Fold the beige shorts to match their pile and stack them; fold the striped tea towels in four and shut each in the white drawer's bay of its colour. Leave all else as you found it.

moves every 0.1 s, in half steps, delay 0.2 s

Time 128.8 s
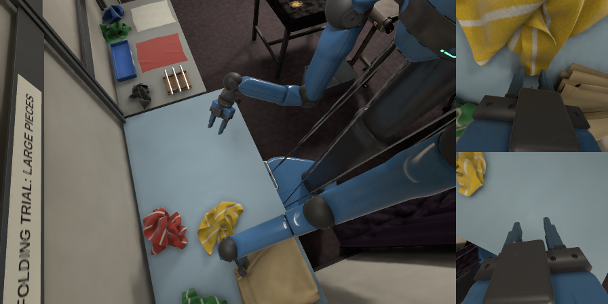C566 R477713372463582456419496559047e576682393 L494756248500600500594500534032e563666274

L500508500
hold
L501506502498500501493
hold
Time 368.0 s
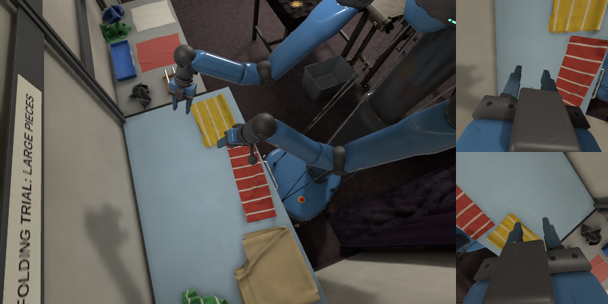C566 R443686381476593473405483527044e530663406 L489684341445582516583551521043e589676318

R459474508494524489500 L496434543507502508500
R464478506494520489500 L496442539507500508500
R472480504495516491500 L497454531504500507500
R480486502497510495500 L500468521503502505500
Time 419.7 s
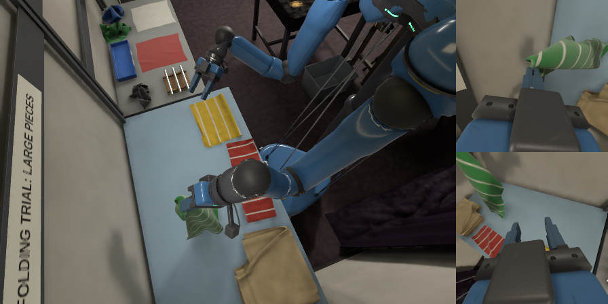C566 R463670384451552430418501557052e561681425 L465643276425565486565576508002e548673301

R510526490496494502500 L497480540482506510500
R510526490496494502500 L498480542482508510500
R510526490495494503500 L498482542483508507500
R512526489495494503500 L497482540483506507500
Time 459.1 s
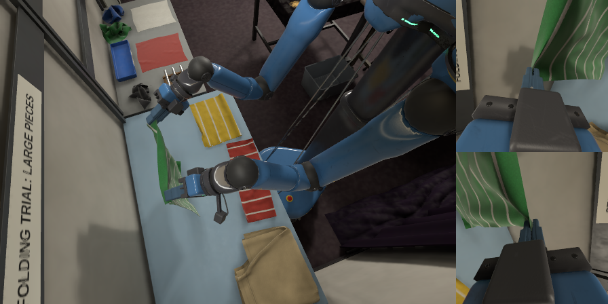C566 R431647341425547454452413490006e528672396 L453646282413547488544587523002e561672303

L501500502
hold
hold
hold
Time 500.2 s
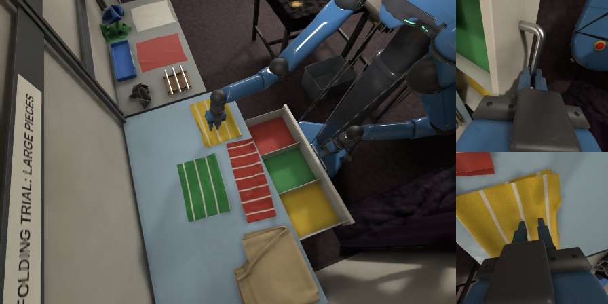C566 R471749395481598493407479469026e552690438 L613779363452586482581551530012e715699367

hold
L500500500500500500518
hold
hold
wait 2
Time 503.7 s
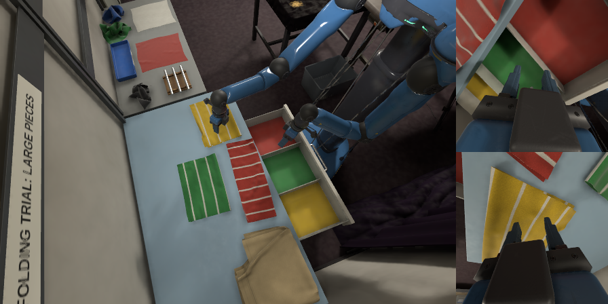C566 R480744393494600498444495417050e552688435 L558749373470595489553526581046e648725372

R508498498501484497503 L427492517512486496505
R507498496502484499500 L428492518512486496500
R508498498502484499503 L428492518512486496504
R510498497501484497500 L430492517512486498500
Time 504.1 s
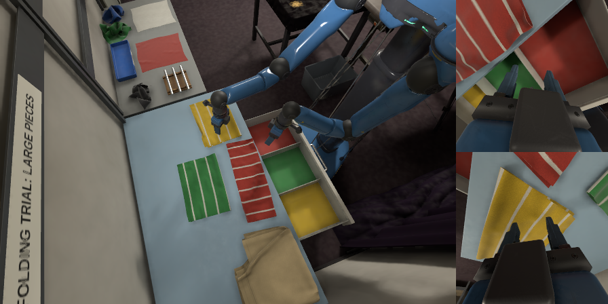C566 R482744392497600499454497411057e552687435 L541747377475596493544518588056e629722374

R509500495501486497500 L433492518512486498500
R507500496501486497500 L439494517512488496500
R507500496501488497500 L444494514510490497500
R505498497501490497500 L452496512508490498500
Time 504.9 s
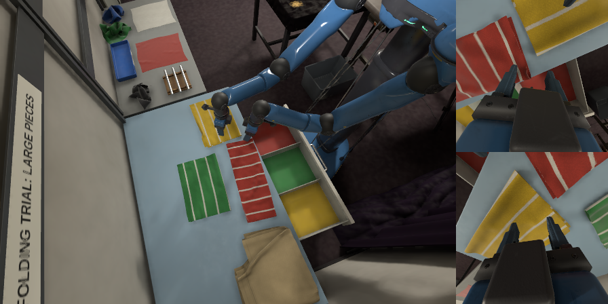C566 R484744391500600500473500404060e552687433 L514745384481598504527501596060e602711376

R502498499
hold
hold
hold
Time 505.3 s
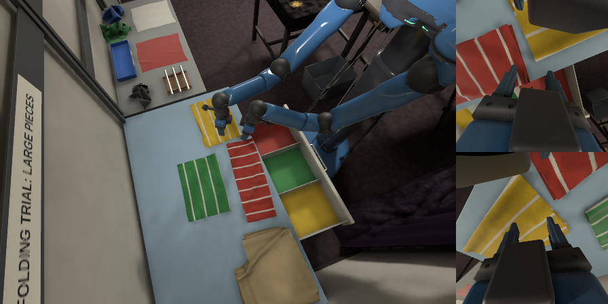C566 R485744391500600500475500403060e552687434 L512745384480598505525500597060e600709376

B501499505
B502496517
R500500500 B504491532
B507488545
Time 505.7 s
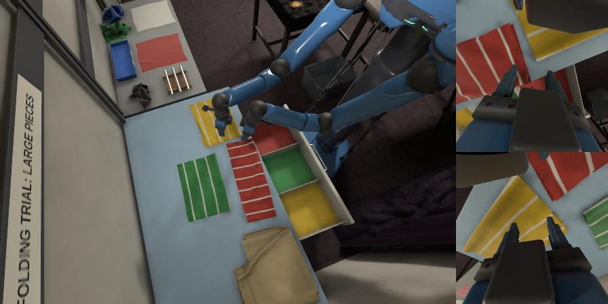C566 R485744389500600500476500403060e552687433 L512745383480598505524500597060e600709375

B509486555
B510484563
B510482569
B510482571
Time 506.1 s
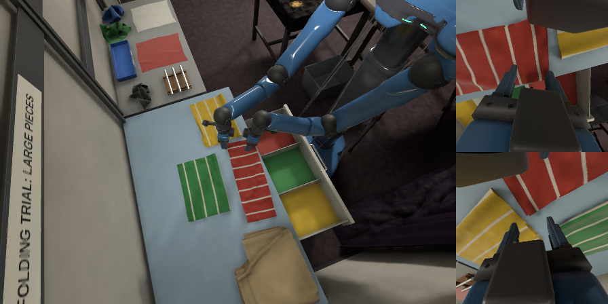C566 R488744369500600500491500400060e548687423 L516745366480598502509500600060e604709373

B510483569
B510484563
R500500500 B508486554
B506489542
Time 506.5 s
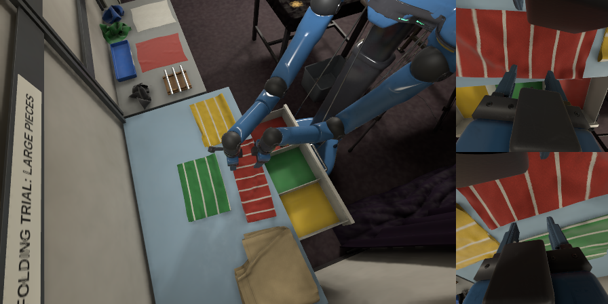C566 R497744340500600500512500401060e544687407 L525745344480598498488500599060e610709369

B504493529
B502496515
hold
hold
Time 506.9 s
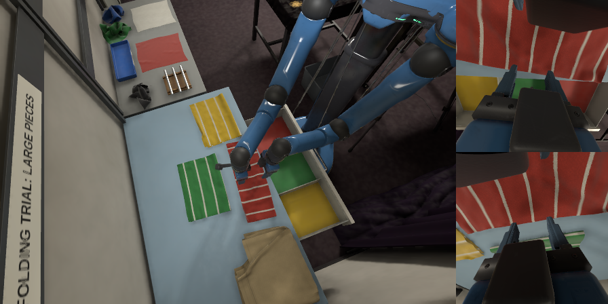C566 R505744326500600500524500403060e544687396 L532745333480598495477500597060e614709368

hold
hold
R500510500 L497510499
R498522501 L497520499
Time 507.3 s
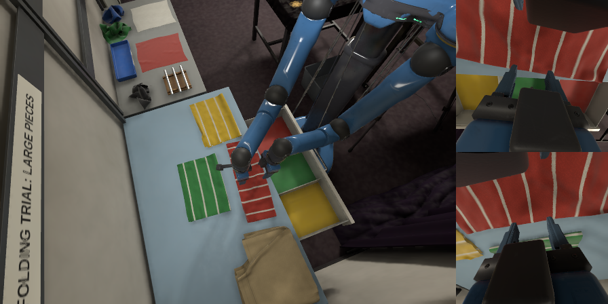C566 R505744326500600500524500403060e544687396 L532745333480598495476500597060e614709368

R498530501 L497524499
R499532503 L495526498
R499532503 L495528498
R498528501 L496524497
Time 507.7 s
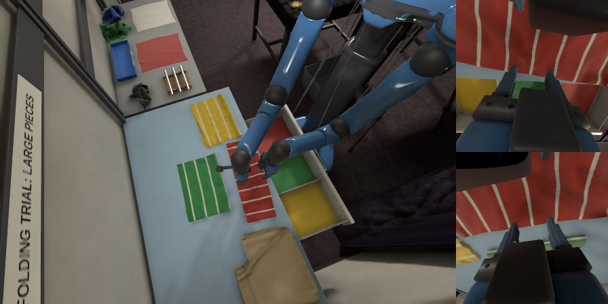C566 R505749326500600500524500403060e544687396 L531749333480598495476500597060e614710368

R500520500 L497518499
R500512500 L497510499
L500504500
hold
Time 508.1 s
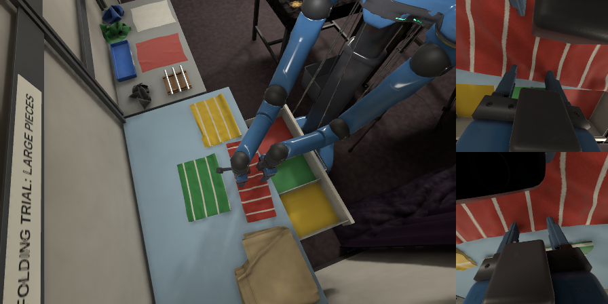C566 R504755327500600500524500403060e543686396 L530754333480598495476500597060e614709368

hold
R500500500500502500500
hold
hold
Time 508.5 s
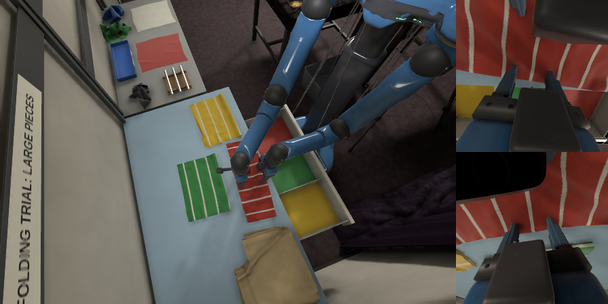C566 R504755327500600500524500403060e543686395 L530755333480598495476500597060e614710368

hold
L500500500
R501502502 L498504501
L498504501
R500502500 L500504500
L500504500
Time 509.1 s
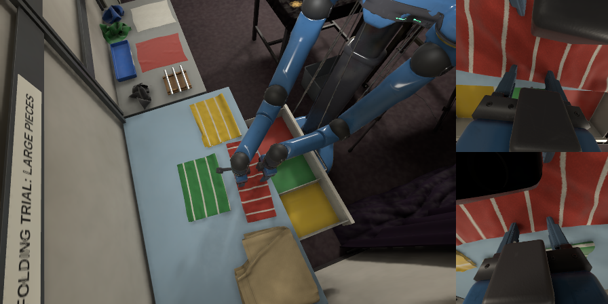C566 R504756327500600500523500403060e543686395 L530755333480598495476500597060e614709368

R500502500500500500493 L500506500500500500493
R500504500
hold
R500504500 L500506500500500500504
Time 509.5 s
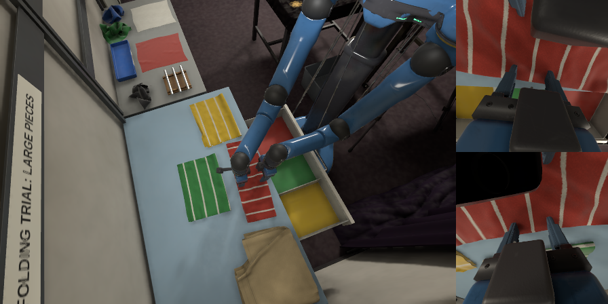C566 R504756327500600500523500403060e543686395 L530755333480598495476500597060e614709368

L500508500500500500490
R500506500 L500506500
R500506500500500500495 L500506500500500500494
hold
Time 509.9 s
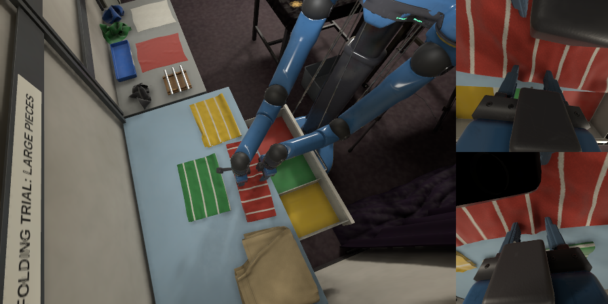C566 R504756327500600500523500403053e543686395 L530755333480598495476500597054e614709368

hold
L500506500502500499504
R500504500502500499495 L500508500502500499496
hold
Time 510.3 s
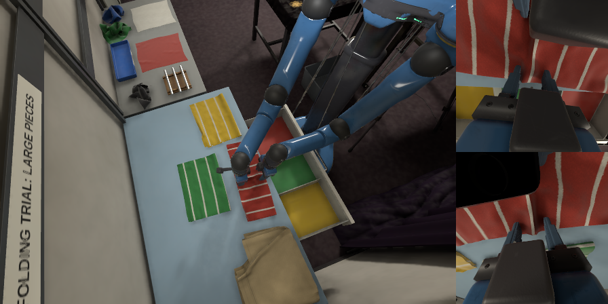C566 R504756327499600500523500403048e543686395 L530755333479598495476500597048e614709368

L502506499
R500506500 L502506499500500500494
hold
hold
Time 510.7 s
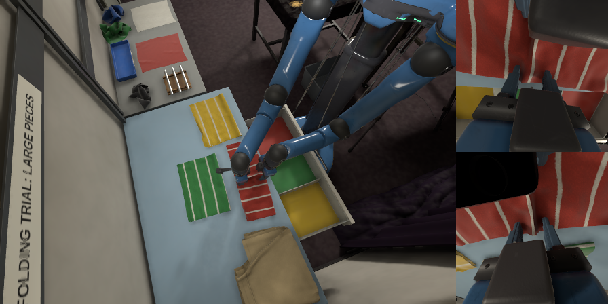C566 R504756326500600500523500403043e543685395 L530755333480598495476500597044e614709368

R501506502499500498495 L500508500499500498494
hold
R500508500500500500495 L500506500
hold
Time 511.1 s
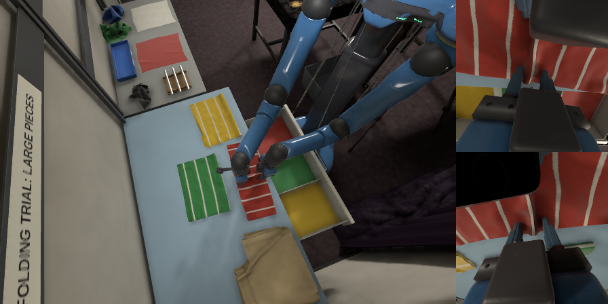C566 R504756327500600500523500403043e543686395 L530755333480598495476500597038e614709368

R501506502
hold
R500506500502500499494 L500506500500500500495
hold
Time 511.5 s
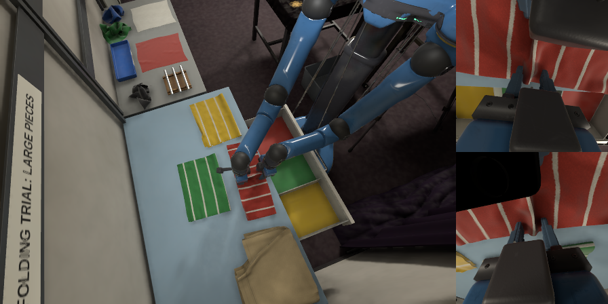C566 R504756327499600500523500403038e543686395 L530755333480598495476500597038e614709368

hold
hold
hold
R501508502
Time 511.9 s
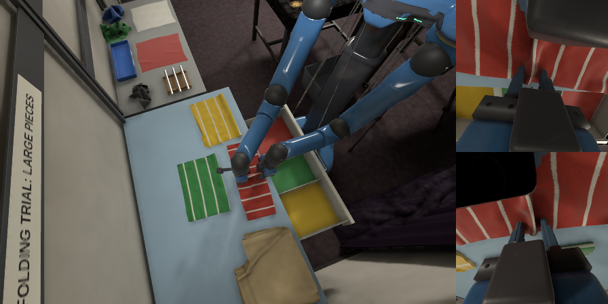C566 R504756326500600500523500403033e543685395 L530755333480598495476500597033e614709368

R501508502500500500495 L502506499502500499495
hold
R500506500501500497493 L500506500500500500494
hold
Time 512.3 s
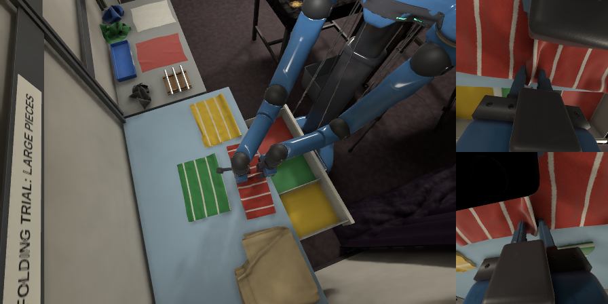C566 R504756326499600500523500403028e543686395 L530755333480598495476500597028e614709368

R499508503500500500500
hold
R501506502500500500496 L502506499500500500495
hold
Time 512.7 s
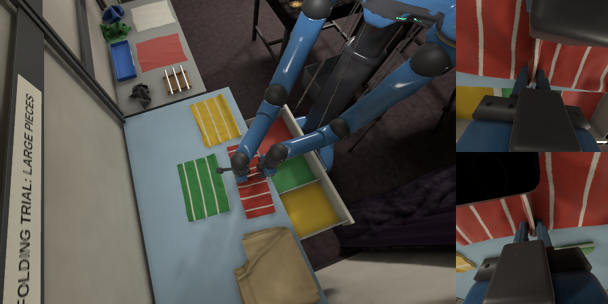C566 R504756326500600500523500403021e543686395 L530755333479598495476500597022e614709368

R500506500502500499493 L500508500501500497494
hold
L502506499500500500500
hold
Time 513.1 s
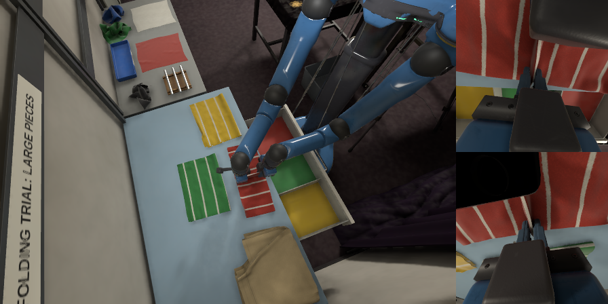C566 R504756326500600500523500403012e543686395 L530755333480598495476500597012e614709368

hold
hold
R501508502500500500494 L500506500500500500494
R501508502500500500494 L500506500500500500494
R501506502502500499494 L502506499501500497494
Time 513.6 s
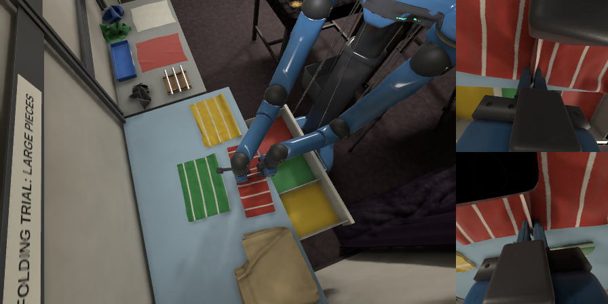C566 R504756326500600500523500403012e543685395 L530755333479598495477500597012e614710368

L502506499501500497495
L500506500
hold
R500508500500500500490
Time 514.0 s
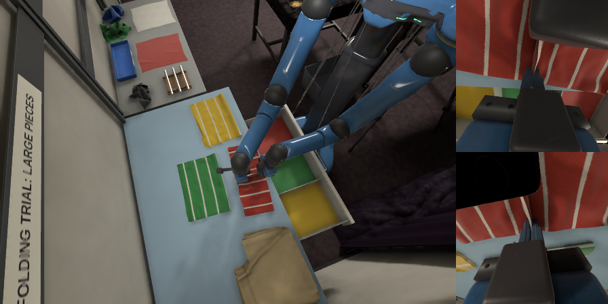C566 R504756326500600500523500403005e543685395 L530755333480598495476500597005e614709368

L500506500500500500490
hold
hold
hold
hold
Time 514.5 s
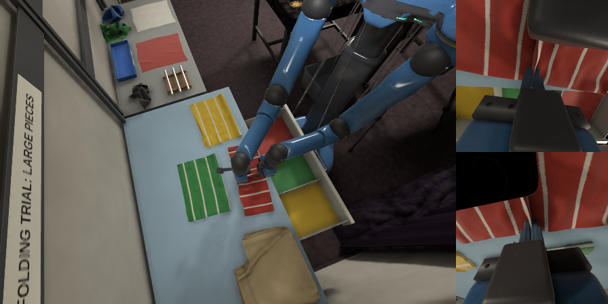C566 R504756326499600500523500403005e543685395 L530755333480598495476500597004e614709368

R499506503 L500504500
R499498503e498492501 L500498500e503492501
R501486502e500478500 L500486500e503480501
R500472500e499466498 L500472500e500470500
R501460502e499462498 L501460502e500464500
R501450502e500460500 L501450502e500460500
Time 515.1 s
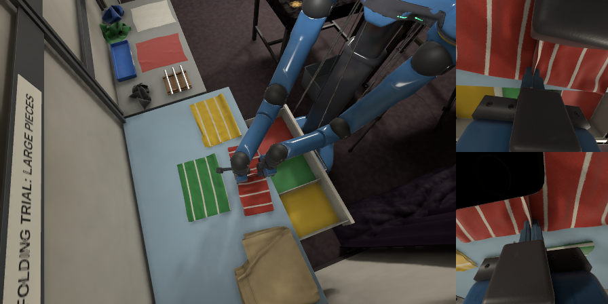C566 R504755327500600500523500403005e543684395 L530754332480598495476500597004e614707368

R501448502e501460502 L501446502e500458500
R500454500e500458500 L500454500e500458500
R500460500e499458498 L500462500e500460500
R500460500e500458500 L500462500e500460500
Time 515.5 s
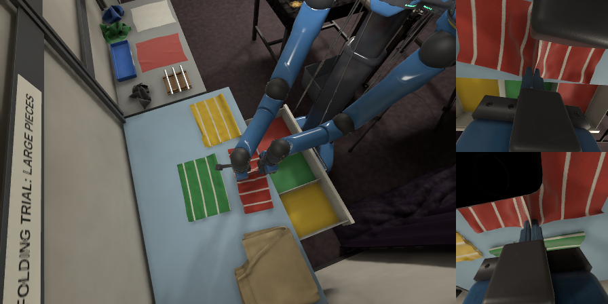C566 R504744327500600500523500403005e543675396 L530744333480598495476500597004e614698368

R500458500e500458500 L500458500e500460500
R501458502e500460500 L500456500e500460500
R501460502e500458500 L503460501e500460500
R500460500e499456498 L503460501e502460499
